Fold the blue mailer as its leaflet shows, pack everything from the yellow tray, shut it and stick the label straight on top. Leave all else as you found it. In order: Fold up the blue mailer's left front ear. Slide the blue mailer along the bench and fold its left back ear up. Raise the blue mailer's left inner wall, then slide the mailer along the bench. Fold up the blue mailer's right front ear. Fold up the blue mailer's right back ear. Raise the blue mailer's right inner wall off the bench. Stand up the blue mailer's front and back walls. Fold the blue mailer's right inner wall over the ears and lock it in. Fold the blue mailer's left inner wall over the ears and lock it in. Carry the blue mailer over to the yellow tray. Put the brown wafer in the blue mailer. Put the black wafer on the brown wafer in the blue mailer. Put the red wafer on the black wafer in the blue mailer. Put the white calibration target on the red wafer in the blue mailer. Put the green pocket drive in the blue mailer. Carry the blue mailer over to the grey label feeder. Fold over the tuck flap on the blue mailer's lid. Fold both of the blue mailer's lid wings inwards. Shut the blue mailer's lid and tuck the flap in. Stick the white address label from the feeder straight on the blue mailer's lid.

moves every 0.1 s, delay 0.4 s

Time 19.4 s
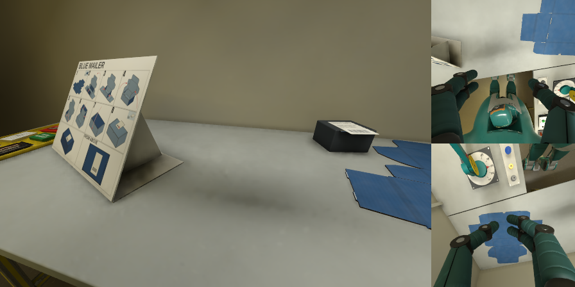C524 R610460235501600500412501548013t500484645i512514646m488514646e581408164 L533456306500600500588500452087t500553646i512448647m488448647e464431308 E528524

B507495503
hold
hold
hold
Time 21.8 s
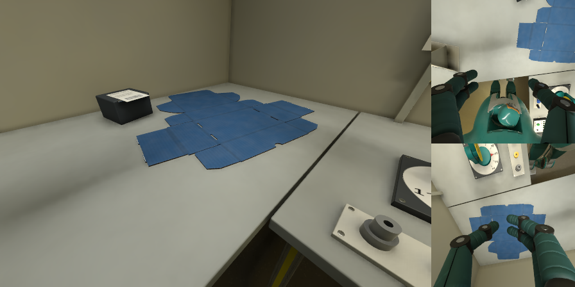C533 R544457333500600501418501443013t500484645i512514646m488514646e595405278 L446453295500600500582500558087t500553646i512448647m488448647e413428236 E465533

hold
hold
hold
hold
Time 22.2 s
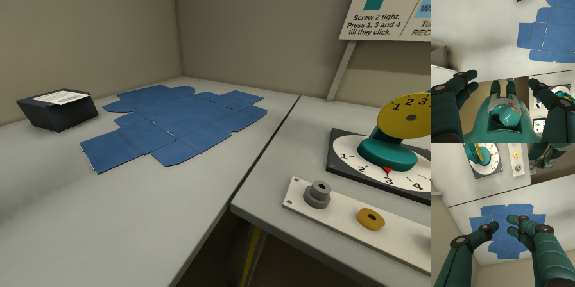C535 R525456339500600501430501429013t500484645i512514646m488514646e585405295 L436453285500600500570500572087t500553646i512448647m488448647e414428221 E454535

Rt500492500i500508500m500508500
Rt500484500i500517500m500517500
Rt500477500i500523500m500523500
Rt500475500i500526500m500526500
Rt500474500i500527500m500527500
Rt500475500i500528500m500528500
Rt500473500i500528500m500528500
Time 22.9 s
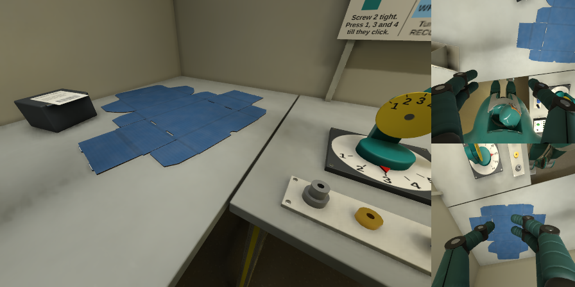C535 R524456339500600501430501428034t500473645i512525646m488525646e585405295 L435453284500600500570500572087t500553646i512448647m488448647e414428221 E454535

Ri500515500m500515500
Ri500510499m500510499
Rt500496499
hold
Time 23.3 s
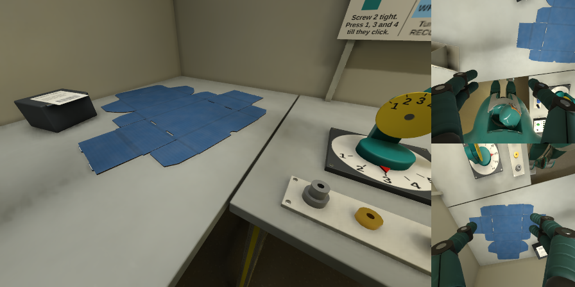C535 R524456339500600501430501428100t500441646i512559647m488559647e585405295 L435453284500600500570500572087t500553646i512448647m488448647e414428221 E454535

hold
Rt500499500
R501500502
R503501504500501502500
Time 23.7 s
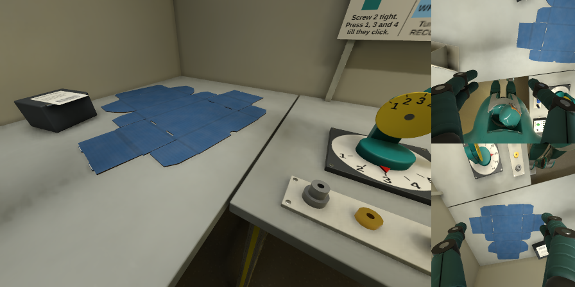C535 R524456339500600501430501428126t500426646i512573646m488573646e585405295 L435453284500600500570500572087t500553646i512448647m488448647e414428221 E454535

R506502507499503504500
R508502511499504505500
R510503514499505505500
R512505516498505506500
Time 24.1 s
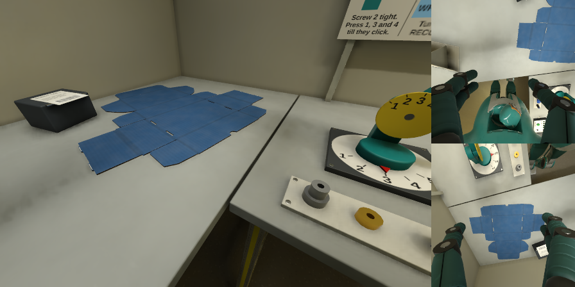C535 R525456340500600501430500429126t500425645i512574646m488574646e585405296 L435453284500600500570500572087t500553646i512448647m488448647e414428221 E454535

R514507518497506508500e515512506
R515510521497507509500e516514507
R515513523497507509500e517518510
R515518524496507509500e517522513
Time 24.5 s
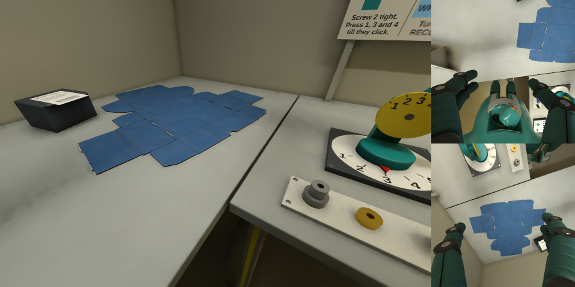C535 R528457345492600500426494433126t500425645i512574646m488574646e589408298 L435453284500600500570500572087t500553646i512448647m488448647e414428221 E454535

R513523524495508510500e516524514
R512527525494508510500e514527516
R509532524494507509500e511529518
R505537523494506508500e508530520
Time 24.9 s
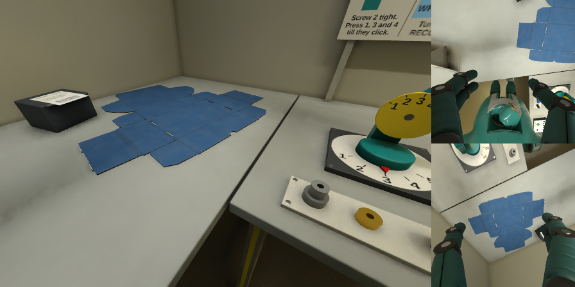C535 R534462354478597496421480442126t500425645i512574646m488574646e596415301 L435453284500600500570500572087t500553646i512448647m488448647e414428221 E454535

R500541521493505507500e505531521
R495545519492504506500e500532523
R489549516492503505500e495532523
R483550513493502504500
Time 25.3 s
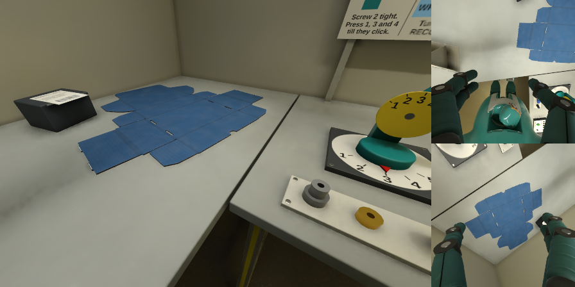C535 R539475365463592490420463453126t500425645i512574646m488574646e603427309 L435452284500600500570500572087t500553646i512448647m488448647e414428221 E454535

R478551510494501502500e486529523
R474551506494500500500e480526524
R470547503495498499500e475522523
R469546501496496497500e471518521
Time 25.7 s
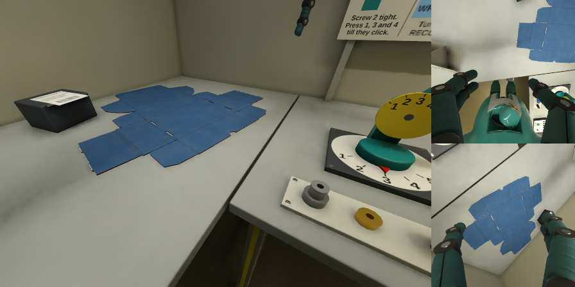C535 R535495372454587481421450463126t500425645i512574646m488574646e603441319 L435453284500600500570500572087t500553646i512448647m488448647e414428221 E454535

R467544498498495496500e468516520
R466538497500495495500e467512517
R468535496501494494500e464510516
R470531497502493493500e461505514
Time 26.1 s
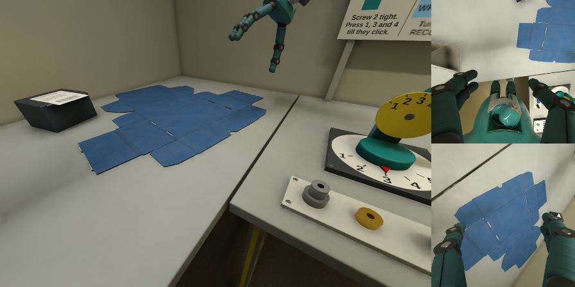C535 R524517375455585473422447466126t500425645i512574646m488574646e594453329 L435452284500600500570500572087t500553646i512448647m488448647e414427221 E454535

R472524500505493492500e462499510
R475519501506492492500e461496508
R478515502507492492500e464494505
R481511505508493492500e466493503
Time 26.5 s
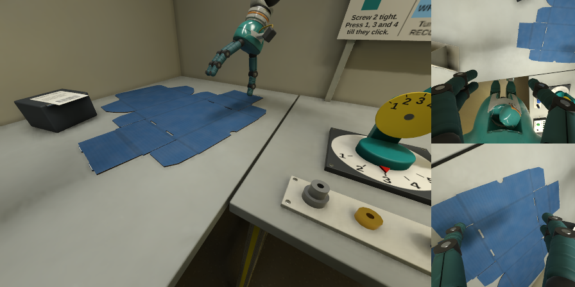C535 R509534373464588468421453459126t500425645i512574646m488574646e578459338 L435453284500600500570500572087t500553646i512448647m488448647e414428221 E454535

R483505508509493493500e468489500
R484501509510493493500e470488499
R487499510510494493500e472489498
R489497510509495494500e475489497
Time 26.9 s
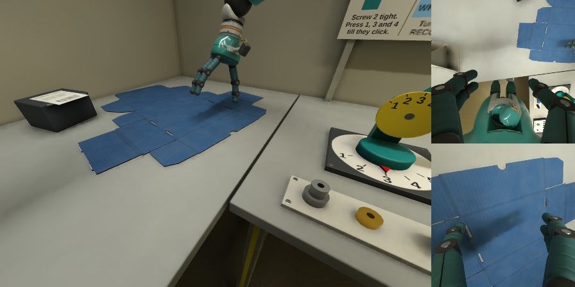C535 R499542374479594473422467446126t500425645i512574646m488574646e561458341 L435453284500600500570500572087t500553646i512448647m488448647e414428221 E454535

R490493512509495495500e479488496
R492494510508496495500e481491496
R493493509507496496500e484492496
R493491509506497497500e488491495
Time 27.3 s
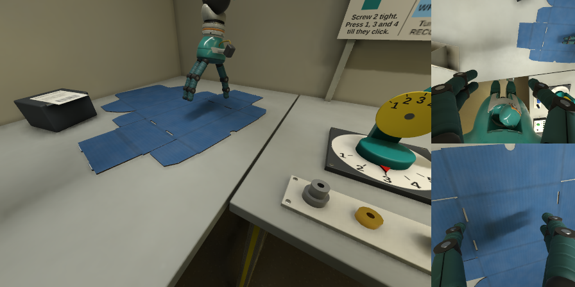C535 R493542379491599485425484436126t500425645i512574646m488574646e548454341 L435453284500600500570500572087t500553646i512448647m488448647e414428221 E454535

R496496506504498498500e490495497
R498498503503499499500
R499497502
hold
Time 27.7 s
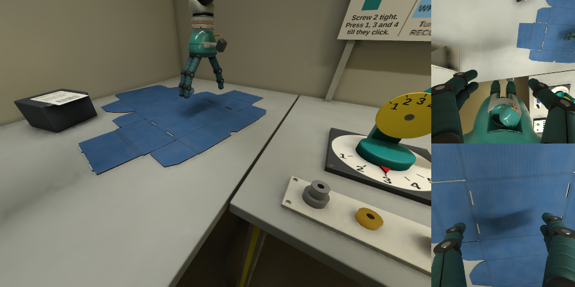C535 R489539383498600497429496430126t500425645i512574646m488574646e540449339 L436453284500600501570500572087t500553646i512448647m488448647e414428221 E454535

hold
hold
hold
L500502501500499500500
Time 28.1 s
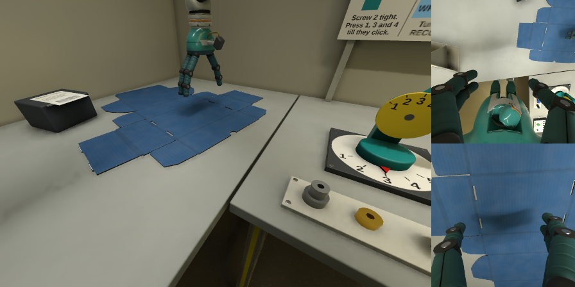C535 R489538385500600500430500429126t500425645i512574646m488574646e537447338 L435453284500600500570500572087t500553646i512448647m488448647e414428221 E454535

L500504502501497500500
L500507504501494499500
L499509506501491499500
L499512508502489499500
L499515509503487498500e494512502
L499518510503485498500
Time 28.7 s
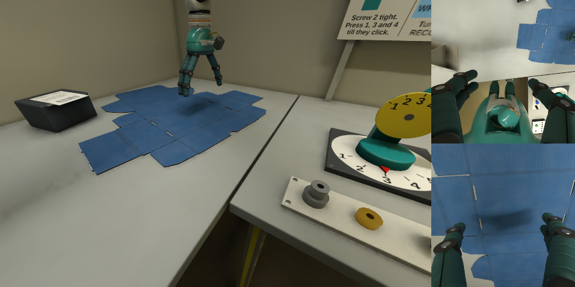C535 R488538385499600500430500429126t500425645i512574646m488574646e537447338 L435454285500600501567499574087t500553646i512448647m488448647e414428221 E454535

L500521512503482497500
L500522513503480496500
L500525513503479496500e493517502
L501527513504477495500e492520502
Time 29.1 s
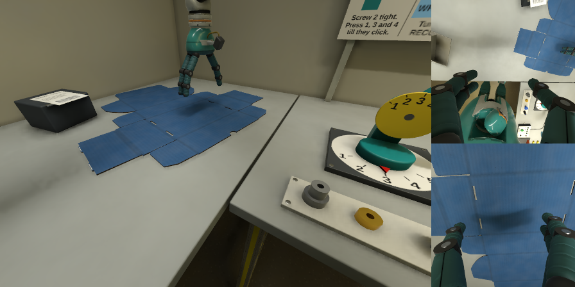C535 R488538385499600500430500429126t500425645i512574646m488574646e537447338 L435460289502600504553495585087t500553646i512448647m488448647e412431221 E454535

L502528514504475494500e492520501
L502528514504474493500e493520500
L503532514503473492500e493522500
L505531514503471491500e493522500
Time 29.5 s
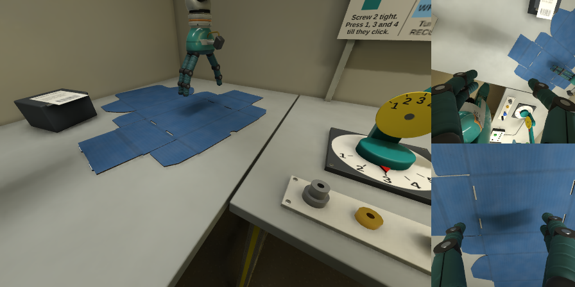C535 R488538385499600500430500429126t500425645i512574646m488574646e537447338 L435470295506599510524489596087t500553646i512448647m488448647e410437222 E454535

L506533514503470489500e493524499
L507533513503470488500e493526498
L509530512502470487500
L511532511501470485500
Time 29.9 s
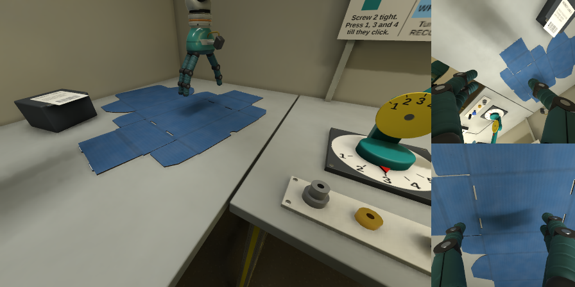C535 R488538385499600500430500429126t500425645i512574646m488574646e537447338 L437483301511598519483483597087t500553646i512448647m488448647e407447222 E454535

L512530510501471484500
L512529508501470483500
L513527507500471483500
L515526506499472481500
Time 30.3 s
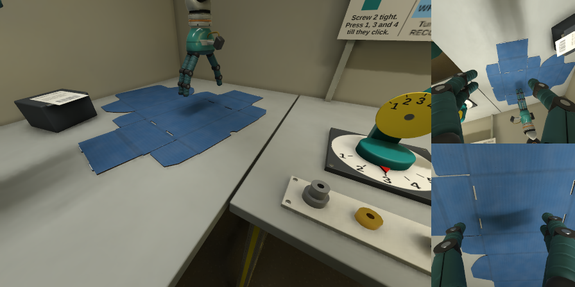C535 R488538385500600500430500429126t500425645i512574646m488574646e537447338 L441497307519594528439489578087t500553646i512448647m488448647e404457222 E454535

L516524505499473480500
L516521504498474480500
L516519503497475479500
L517518501497477479500
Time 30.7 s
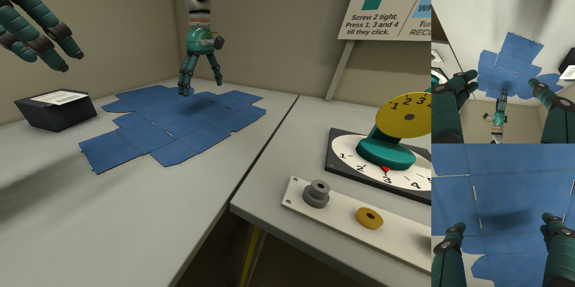C535 R488538385499600500430500429126t500425645i512574646m488574646e537447338 L447509311527588539411508544087t500553646i512448647m488448647e402468220 E454535

L516515501497479480500
L516513500496480479500
L515511499496482480500
L514509499496484481500e501517493
